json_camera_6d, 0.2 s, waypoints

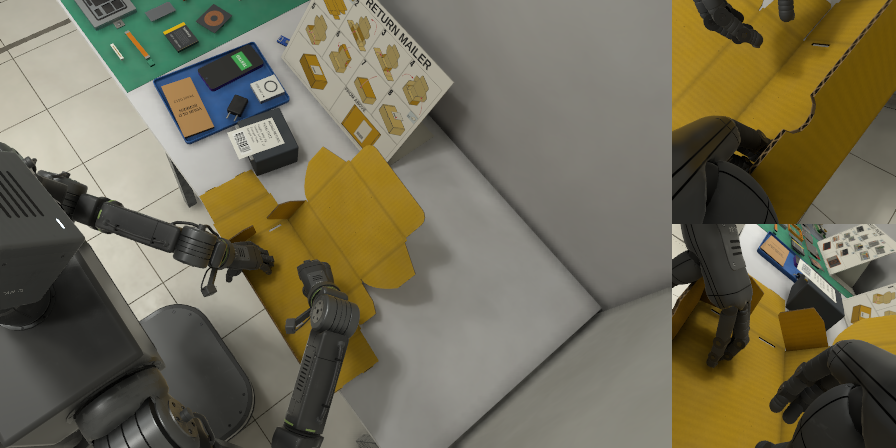R -63 128 1132, -14 29 95, -26 -93 25, 22, tips 13 21 104, 17 56 106, 3 56 106, -10 57 103, -23 57 92. L -197 113 1194, -13 44 89, -95 21 -24, 77, tips 13 3 105, 18 -86 105, 3 -86 104, -11 -87 102, -24 -85 87. Base. Camera 1934, 11 -36 -93
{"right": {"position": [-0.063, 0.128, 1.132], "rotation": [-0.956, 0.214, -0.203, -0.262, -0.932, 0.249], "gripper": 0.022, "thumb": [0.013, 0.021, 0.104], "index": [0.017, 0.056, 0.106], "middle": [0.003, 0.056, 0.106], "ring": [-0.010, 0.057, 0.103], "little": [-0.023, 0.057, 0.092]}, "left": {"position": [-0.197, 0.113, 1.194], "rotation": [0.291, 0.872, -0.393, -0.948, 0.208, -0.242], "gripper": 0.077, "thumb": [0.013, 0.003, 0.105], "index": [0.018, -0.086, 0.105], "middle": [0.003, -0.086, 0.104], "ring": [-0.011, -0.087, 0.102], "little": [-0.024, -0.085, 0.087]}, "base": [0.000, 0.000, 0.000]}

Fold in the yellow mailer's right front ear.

{"right": {"position": [-0.069, 0.168, 1.088], "rotation": [-0.990, 0.044, -0.131, -0.070, -0.978, 0.199], "gripper": 0.016, "thumb": [0.013, 0.025, 0.104], "index": [0.017, 0.052, 0.105], "middle": [0.003, 0.052, 0.106], "ring": [-0.010, 0.053, 0.102], "little": [-0.023, 0.054, 0.092]}, "left": {"position": [-0.199, 0.115, 1.200], "rotation": [0.292, 0.871, -0.396, -0.945, 0.197, -0.263], "gripper": 0.077, "thumb": [0.013, 0.004, 0.104], "index": [0.017, -0.086, 0.106], "middle": [0.004, -0.088, 0.105], "ring": [-0.011, -0.087, 0.102], "little": [-0.024, -0.086, 0.087]}, "base": [0.000, 0.001, 0.001]}
